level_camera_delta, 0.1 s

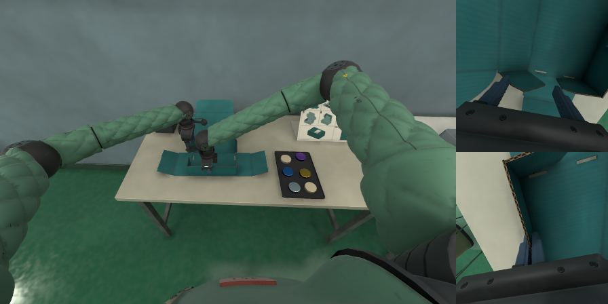R -92 723 516, 0 100 -1, 2 1 100, 3. L -196 678 660, 0 100 2, -4 2 -100, 83. Base. Head -12 48. Camera 1553, 0 75 66, 100 0 0

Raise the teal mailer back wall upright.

R500504502501502500497 L499502476498500500499 B500500500
